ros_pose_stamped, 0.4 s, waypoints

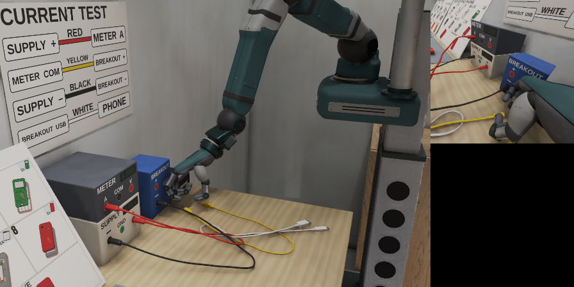R 409 496 849, -16 41 -90, 93 37 0, 18, tips 17 24 106, 17 70 108, 6 44 74. Base. Camera 41 1336 1330, 31 -89 -33, -94 -33 0
pose: {position: {x: 0.4090, y: 0.4962, z: 0.8493}, orientation: {x: -0.548, y: -0.805, z: -0.128, w: 0.186}}
gripper: {position: 0.0176}
thumb: {thumb_x: 0.0165, thumb_y: 0.0242, thumb_z: 0.1061}
index: {index_x: 0.0169, index_y: 0.0698, index_z: 0.1075}
middle: {middle_x: 0.0060, middle_y: 0.0437, middle_z: 0.0743}
base: {forward: 0.0000, left: 0.0000, turn_left: 0.000}

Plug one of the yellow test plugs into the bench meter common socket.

pose: {position: {x: 0.4095, y: 0.4957, z: 0.8174}, orientation: {x: -0.549, y: -0.805, z: -0.128, w: 0.186}}
gripper: {position: 0.0172}
thumb: {thumb_x: 0.0165, thumb_y: 0.0241, thumb_z: 0.1061}
index: {index_x: 0.0164, index_y: 0.0698, index_z: 0.1075}
middle: {middle_x: 0.0060, middle_y: 0.0437, middle_z: 0.0744}
